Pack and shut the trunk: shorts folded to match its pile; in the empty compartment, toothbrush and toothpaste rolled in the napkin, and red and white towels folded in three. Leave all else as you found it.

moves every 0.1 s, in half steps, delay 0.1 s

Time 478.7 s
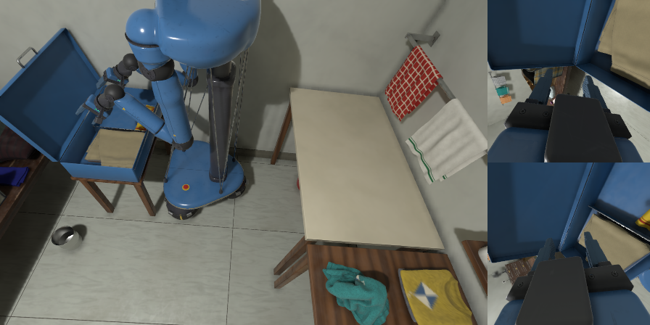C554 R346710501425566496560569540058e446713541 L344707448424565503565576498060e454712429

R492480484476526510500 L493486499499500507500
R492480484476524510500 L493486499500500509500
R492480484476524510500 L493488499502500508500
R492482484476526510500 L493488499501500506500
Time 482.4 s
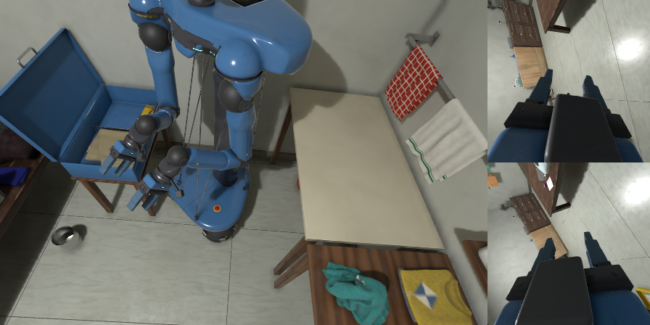C554 R396703373443557441540582541058e431712475 L430703339443557441540582541060e520711410

B498504541
B498505547
B497505553
B497505559
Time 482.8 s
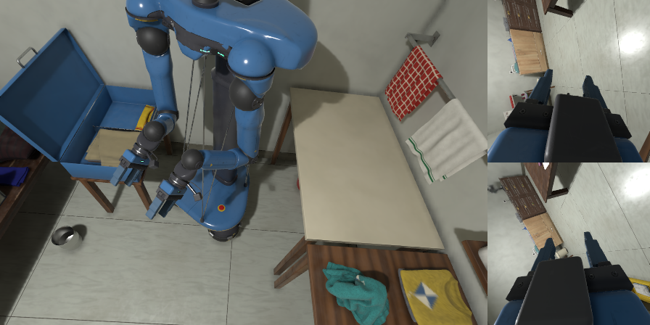C554 R410703361451557434534582546058e431712468 L448703333451557434534582546060e528711415

B496506564
B496506567
B496507571
B496507575
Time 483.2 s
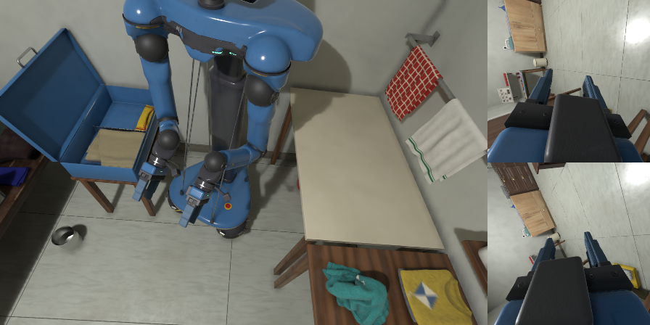C554 R437703346468557425522582553058e434712453 L481703327468557425523582553060e540711426

B496507577
B496507580
B495507581
B495507581
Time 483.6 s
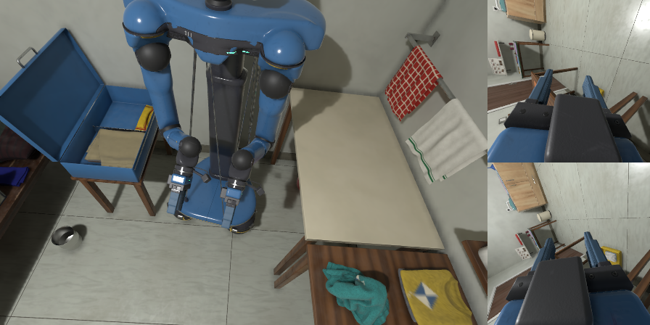C554 R469703337487557419509582557058e439712440 L516703329487557419509582557060e549711440

B496508581
B496508581
B495507579
B495507577
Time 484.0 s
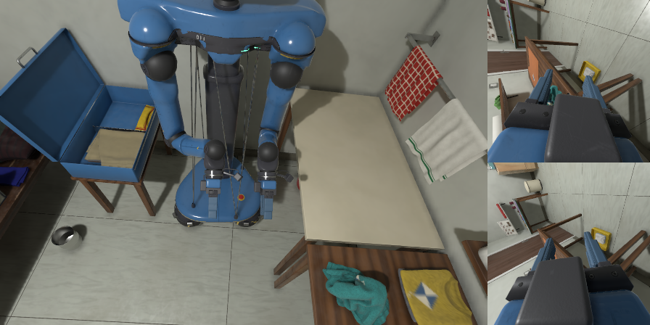C554 R503703336508557419494582557058e448712429 L550703341507557418494582557060e554711456

B496507575
B496506571
B496506567
B497506563
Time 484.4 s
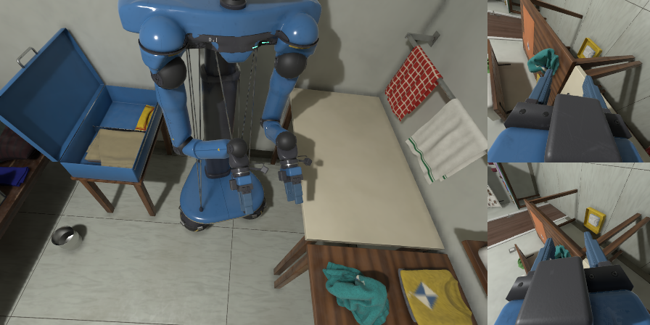C554 R529703342524557422483582555058e456712423 L575703356524557422483582555060e556711468

B498505558
B497505552
B497505546
B498504540
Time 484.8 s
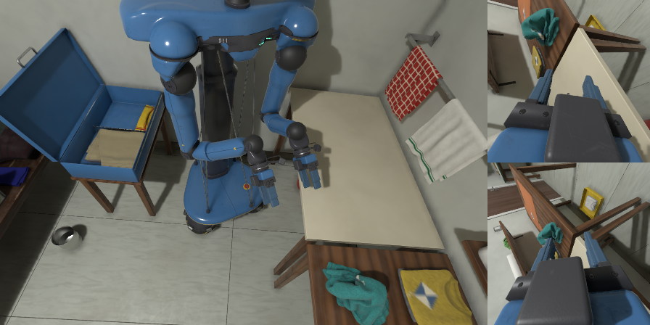C554 R553703352538557427473582551058e467712417 L595703374538557427473582551060e555711482

B499503534
B499502527
B499502520
B499501512
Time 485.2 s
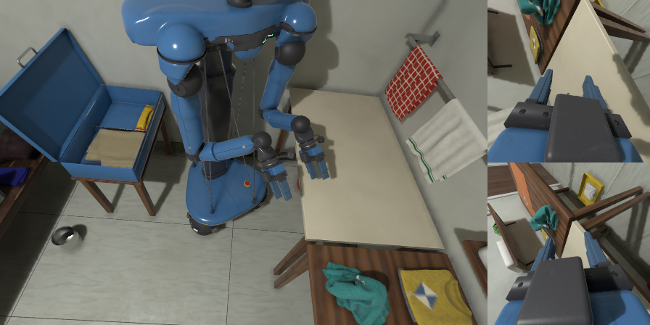C554 R562703357544557431469582548058e471712415 L602703383544557431469582548060e554711487

B500501505
B500501505
B500503512
B500505522
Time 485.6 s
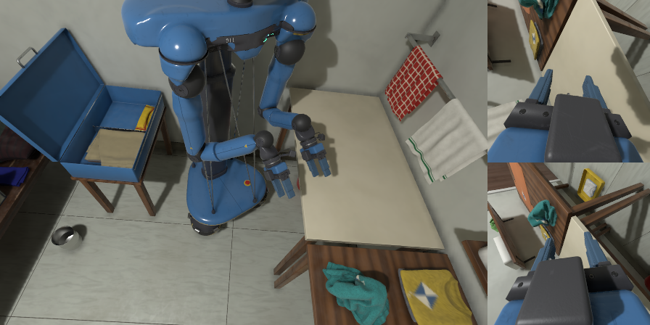C554 R565703359546557432468582548058e472712414 L604703386546557432468582548060e553711489

B501507532
B501509541
B501511549
B500512557
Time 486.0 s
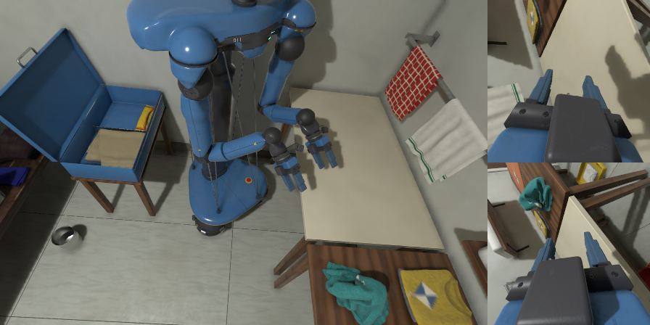C554 R579703368553557437463582544058e480712413 L615703399553557437463582544060e553711495

B500514563
B501515568
B501516573
B500516576
